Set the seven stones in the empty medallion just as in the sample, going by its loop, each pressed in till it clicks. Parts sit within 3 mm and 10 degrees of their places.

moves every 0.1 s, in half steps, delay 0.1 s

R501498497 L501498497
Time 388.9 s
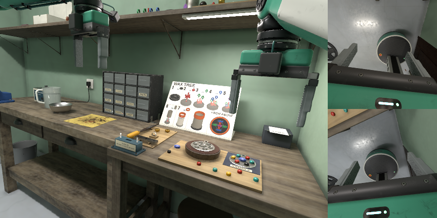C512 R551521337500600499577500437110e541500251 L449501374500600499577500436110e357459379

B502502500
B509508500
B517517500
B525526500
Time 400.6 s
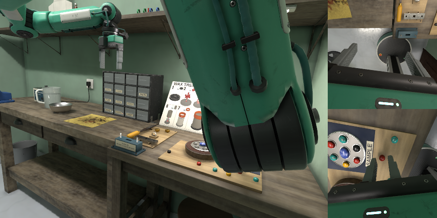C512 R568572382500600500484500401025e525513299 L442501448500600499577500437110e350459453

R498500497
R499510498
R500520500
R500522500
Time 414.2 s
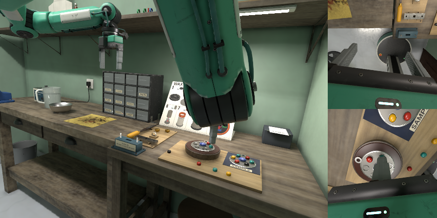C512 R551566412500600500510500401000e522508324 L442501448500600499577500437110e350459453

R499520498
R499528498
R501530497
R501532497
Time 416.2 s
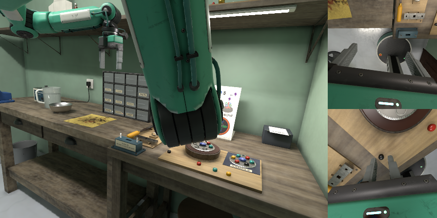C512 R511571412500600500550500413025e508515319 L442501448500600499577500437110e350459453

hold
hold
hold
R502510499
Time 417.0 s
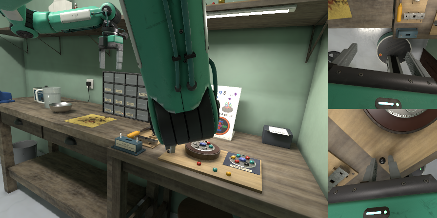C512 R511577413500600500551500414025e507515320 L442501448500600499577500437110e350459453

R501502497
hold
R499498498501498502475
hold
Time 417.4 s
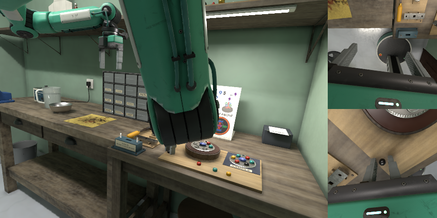C512 R511578413500600500551500414021e507515320 L442501448500600499577500437110e350459453

R501498497502500499500
hold
hold
hold
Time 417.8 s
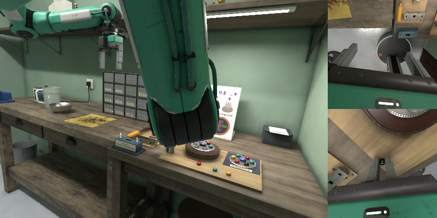C512 R511578413500600500551500414013e507515319 L442501448500600499577500437110e350459453

R505478497500498500500
R512456497500494500500
R533442492500486500500e539486501
R554442488498480501500
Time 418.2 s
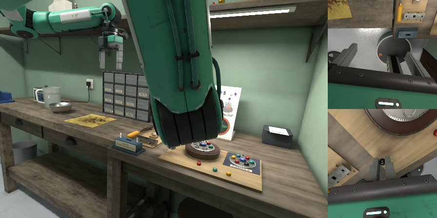C512 R514570412500600500556500417013e511514319 L442501448500600499577500437110e350459453

R576462488498478501500
R588486487500476500500
R593496484500476500500
R588498485500476500500
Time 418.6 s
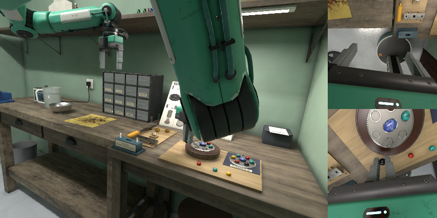C512 R532565410500600500570500428013e523510317 L442501448500600499577500437110e350459453

R573498487500480500500
R554498491502486499500
R530498494502492499500
R509498496
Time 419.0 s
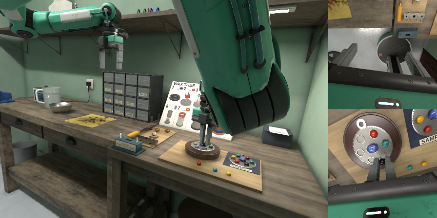C512 R544565408500600500577500437013e529507316 L442501448500600499577500437110e350459453

R501498497
hold
R501502497
R499510498
R500518500
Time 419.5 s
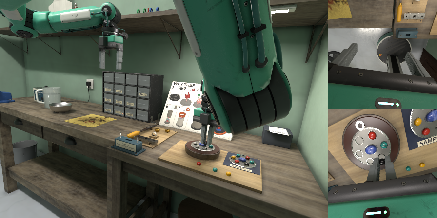C512 R545566408500600500577500437013e529507316 L442501448500600499577500437110e350459453

R500520500
R499518498
hold
hold
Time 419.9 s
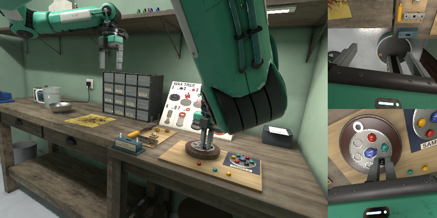C512 R544570409500600500577500437013e528507317 L442501448500600499577500437110e350459453

hold
R501502497500500500510
R501502497500500500507
hold
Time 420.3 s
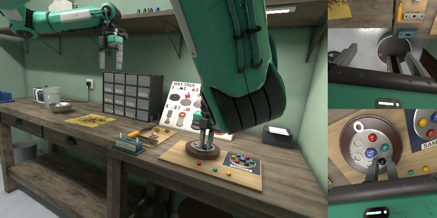C512 R544570409500600500578500437020e528507317 L442501448500600499577500437110e350459453

hold
R499494496
R499480496
R501466497
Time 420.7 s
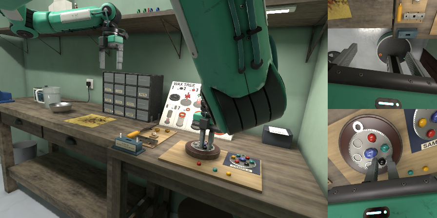C512 R544569409500600500577500437020e528507317 L442501448500600499577500437110e350459453

R501472497
hold
hold
R499498498500500500480
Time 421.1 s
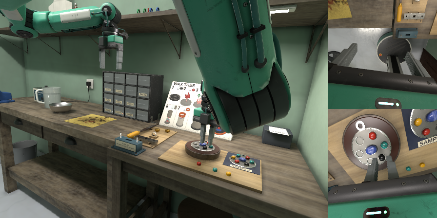C512 R544565409500600500578500437020e529507316 L442501448500600499577500437110e350459453

hold
hold
hold
R501500497
R502512499
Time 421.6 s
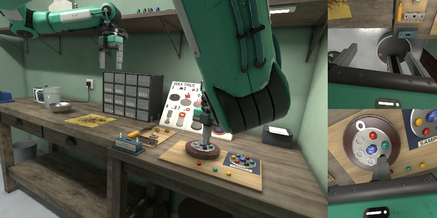C512 R544565409500600500578500437000e529507316 L442501448500600499577500437110e350459453

R502524499
R501528497
R499530496
R499532496
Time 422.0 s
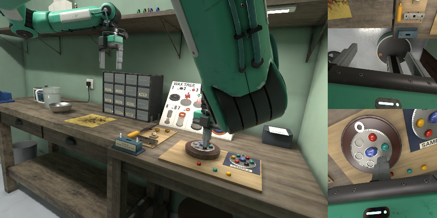C512 R545568409500600501578500437000e528506317 L441501448500600499577500437110e350459453

hold
hold
hold
R499506496
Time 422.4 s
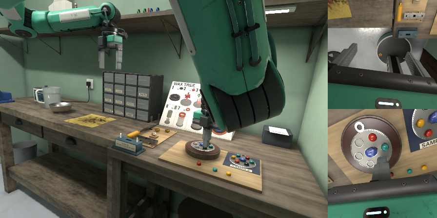C512 R545568409500600500578500437000e528506318 L441501448500600499577500437110e350459453

R496486491498502501525
R484478465500504500500
R471478438502508499500
R462496417503520501500e490526423
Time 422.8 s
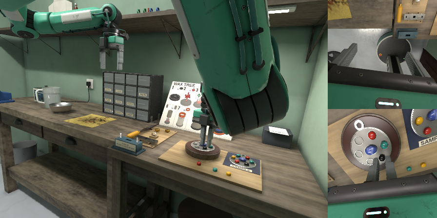C512 R543565405500600500576500435025e528509310 L442502449500600499577500437110e350459453

R462514417501532502500e482526426
R475536445498532501500
R490546478500524500500
R499532496500514500500
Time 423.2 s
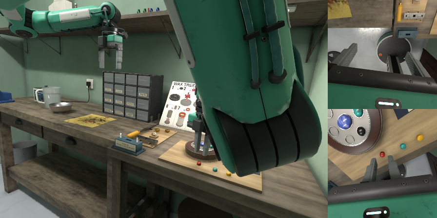C512 R536570391500600500561500421025e523514299 L442501448500600499577500437110e350459453

hold
hold
hold
hold
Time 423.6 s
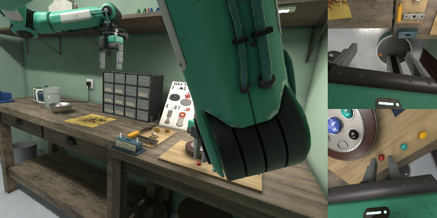C512 R536573391500600500558500419025e523514299 L442501448500600499577500437110e350459453

hold
R501512502
R501522504
R499522503
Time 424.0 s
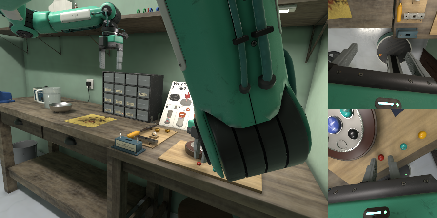C512 R536575391500600500558500419025e522515300 L442501448500600499577500437110e350459453

R500516500
hold
R501502497
R501500497500500500475
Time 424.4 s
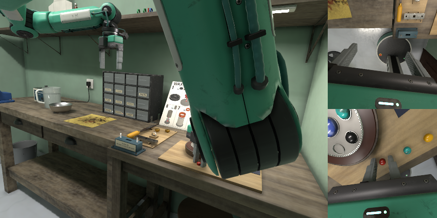C512 R536577392500600500558500419025e522515300 L442501448500600499577500437110e350459453

hold
hold
hold
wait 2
R499476498500502500500
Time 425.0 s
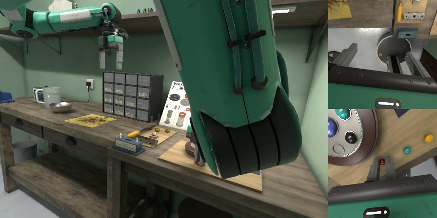C512 R536578392500600500558500419013e522515300 L442501448500600499577500437110e350459453

R499454503500506500500
R502442518500514500500
R503444537500520500500
R505462562500524500500
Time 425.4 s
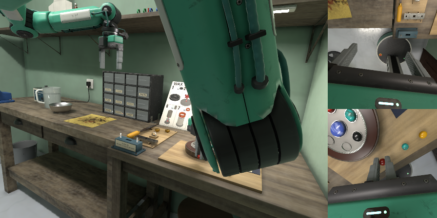C512 R536568395500600500552500415013e522514304 L442501448500600499577500437110e350459453

R504486579500524500500
R503496573500520500500
R502498554502514499500
R502498525502508499500
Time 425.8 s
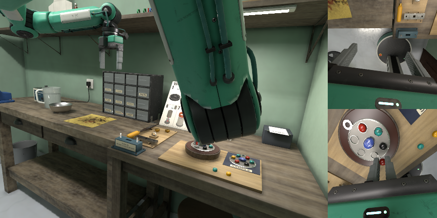C512 R537565410500600499538499407013e519510320 L442501448500600499577500437110e350459453

R501496504
hold
hold
R501510497
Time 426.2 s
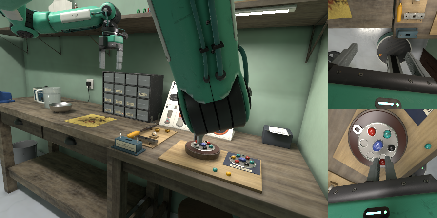C512 R537565412500600500536500407013e519510321 L442501448500600499577500437110e350459453

R502520496
R501522494
R499518496
hold
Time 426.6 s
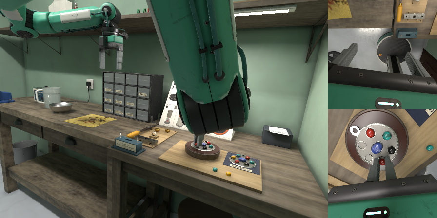C512 R537569412500600500536500407013e518510321 L442501448500600499577500437110e350459453

hold
hold
R501502497500500500510
R499502496500500500507
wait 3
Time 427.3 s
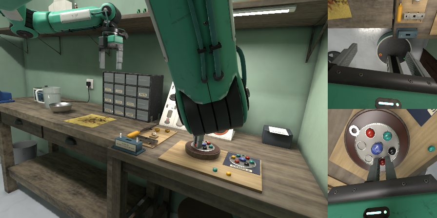C512 R537570412500600500536500407013e518511321 L442501448500600499577500437110e350459453

hold
R502496499
R502480499
R501464497500500500480
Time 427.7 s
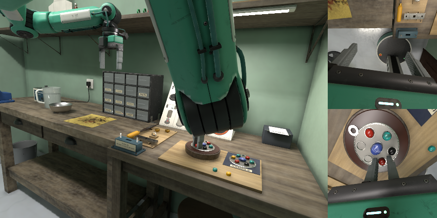C512 R537570412500600500536500407020e518510321 L442501448500600499577500437110e350459453

R501472497
R501490497
hold
R501500497
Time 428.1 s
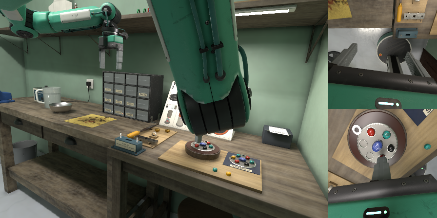C512 R538565412500600500536500407000e519510321 L442501448500600499577500437110e350459453

R501510497
R501522497
R499528496
R501530497
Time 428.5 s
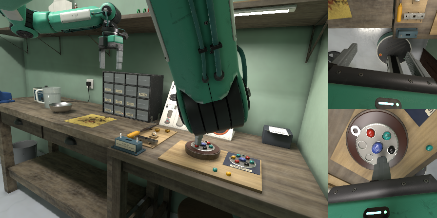C512 R538568412500600500536500407000e519510321 L442501448500600499577500437110e350459453

R499532496
hold
hold
hold
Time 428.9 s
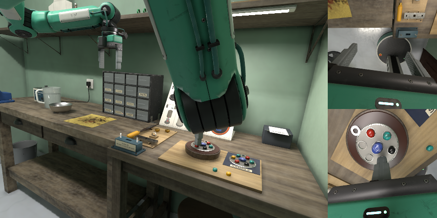C512 R538568412500600500536500407000e519510322 L441501448500600499577500437110e350459453

R499506496
R502486492500500500525e509500489
R514478471
R527478443503502501500
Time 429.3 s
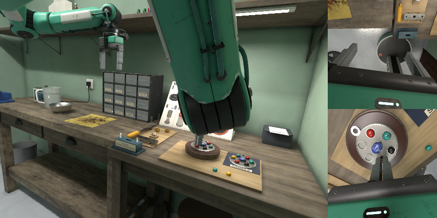C512 R539566411500600499536499407025e521510319 L442502449500600499577500437110e350459453

R536488423503504501500
R542494419500506500500
R545500420500506500500
R546506421500506500500
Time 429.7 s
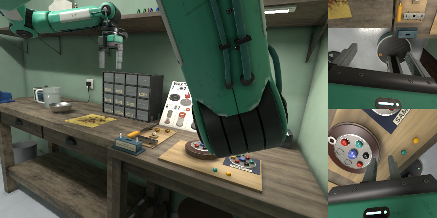C512 R548564394500600501532500405025e524513304 L442501448500600499577500437110e350459453

R544516422500506500500
R541524427500506500500
R528534445
R517536467500504500500
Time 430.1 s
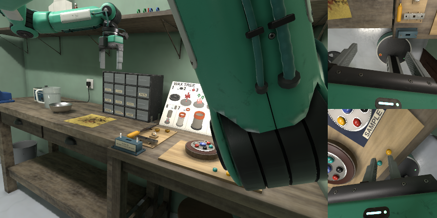C512 R556570379500600501528501404025e526513291 L442501448500600499577500437110e350459453

R506522484
R501506494
hold
hold
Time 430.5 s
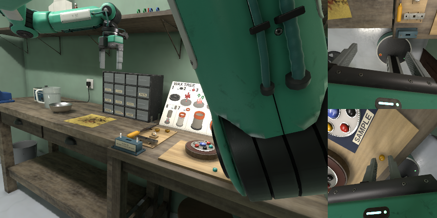C512 R557573378500600500527500404025e526514290 L442501448500600499577500437110e350459453

R502510499
R502520499
R500522500
R500518500
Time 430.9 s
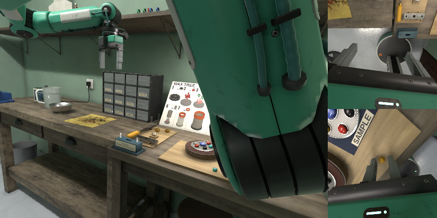C512 R557576378500600500527500404025e525514291 L442501448500600499577500437110e350459453

R499508498500500500500
R499500498
R499498498500500500475
hold
